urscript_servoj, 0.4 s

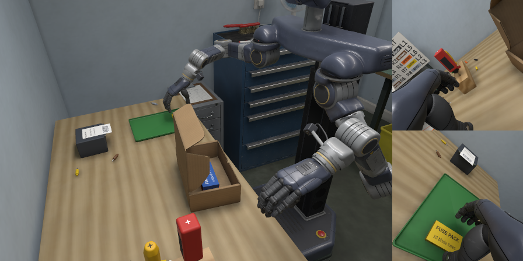R joints 73 82 -85 115 59 -71 46, 474 -279 873, 0 0 -100, 100 -4 0, 70, tips 15 4 124, 21 89 125, 4 89 125, -12 90 122, -27 91 109. L joints 91 51 -45 111 65 -82 -9, 433 449 953, 34 0 -94, -94 0 -34, 75, tips 15 -2 124, 21 -92 125, 4 -92 125, -12 -93 122, -27 -94 108. Torso joints 461. Base. Camera 751 837 1480, -25 -80 -54, -94 34 -6
servoj([1.2746, 1.4377, -1.4858, 2.0018, 1.0317, -1.2360, 0.8079]) # right
rq_move(69) # right
set_thumb([0.015, 0.004, 0.124]) # right
set_index([0.021, 0.089, 0.125]) # right
set_middle([0.004, 0.089, 0.125]) # right
set_ring([-0.012, 0.090, 0.122]) # right
set_little([-0.027, 0.091, 0.109]) # right
servoj([1.5850, 0.8855, -0.7791, 1.9298, 1.1356, -1.4249, -0.1591]) # left
rq_move(56) # left
set_thumb([0.015, -0.002, 0.124]) # left
set_index([0.021, -0.092, 0.125]) # left
set_middle([0.004, -0.092, 0.125]) # left
set_ring([-0.012, -0.093, 0.122]) # left
set_little([-0.027, -0.094, 0.108]) # left
set_torso([0.461])
set_base([0.000, 0.000, 0.0000])

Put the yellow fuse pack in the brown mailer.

servoj([1.2950, 1.4045, -1.5183, 1.9871, 1.0000, -1.2023, 0.7777]) # right
set_little([-0.027, 0.092, 0.108]) # right
servoj([1.5848, 0.8848, -0.7796, 1.9306, 1.1346, -1.4248, -0.1589]) # left
rq_move(57) # left
set_ring([-0.012, -0.092, 0.122]) # left
set_base([0.000, 0.000, 0.0001])
